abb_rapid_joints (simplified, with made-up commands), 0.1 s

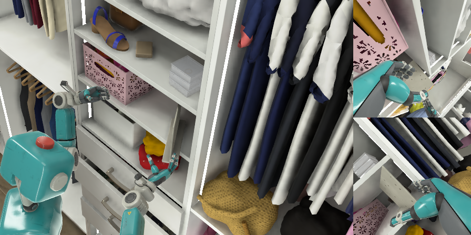R joints 101 10 -92 93 -20 -35 -152, 384 171 66, 1 97 24, 100 -3 8, 63, tips 10 -8 81, 14 69 82, 2 70 83, -8 70 80, -18 68 68. L joints 19 49 80 91 112 -84 64, 193 412 96, 42 -80 44, -84 -52 -15, 40, tips 10 -6 82, 14 -56 83, 3 -56 83, -9 -56 81, -18 -58 72. Torso joints 408. Camera 267 -716 1057, 12 72 -68, 99 -9 8
T_ROB_R: MoveAbsJ [100.7,9.6,-92.3,93.1,-20.4,-35.2,-151.7], v10, fine, tool0;
T_ROB_R: g_MoveTo 63.4;
T_ROB_R: Set_thumb [10.1,-7.9,81.2];
T_ROB_R: Set_index [14.2,69.2,82.2];
T_ROB_R: Set_middle [2.4,69.6,82.6];
T_ROB_R: Set_ring [-8.3,70.1,80.0];
T_ROB_R: Set_little [-18.2,67.7,68.1];
T_ROB_L: MoveAbsJ [19.0,48.9,80.5,91.5,112.1,-84.1,63.9], v10, fine, tool0;
T_ROB_L: g_MoveTo 39.7;
T_ROB_L: Set_thumb [9.9,-6.2,81.7];
T_ROB_L: Set_index [14.1,-55.9,82.6];
T_ROB_L: Set_middle [2.8,-55.5,82.8];
T_ROB_L: Set_ring [-8.5,-56.3,80.6];
T_ROB_L: Set_little [-18.1,-57.8,72.1];
Set_torso [407.8];

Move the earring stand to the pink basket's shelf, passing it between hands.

T_ROB_R: MoveAbsJ [103.4,12.2,-94.0,94.8,-16.6,-29.3,-151.7], v150, fine, tool0;
T_ROB_R: Set_thumb [10.2,-7.3,81.5];
T_ROB_R: Set_index [14.2,69.5,82.4];
T_ROB_R: Set_middle [2.4,69.8,82.6];
T_ROB_R: Set_ring [-8.3,70.2,80.0];
T_ROB_R: Set_little [-18.3,68.8,68.1];
T_ROB_L: g_MoveTo 39.9;
T_ROB_L: Set_thumb [10.4,-5.4,81.6];
T_ROB_L: Set_index [14.1,-56.1,82.6];
T_ROB_L: Set_middle [2.8,-55.7,82.9];
T_ROB_L: Set_ring [-8.6,-56.1,80.6];
T_ROB_L: Set_little [-18.1,-57.4,72.1];
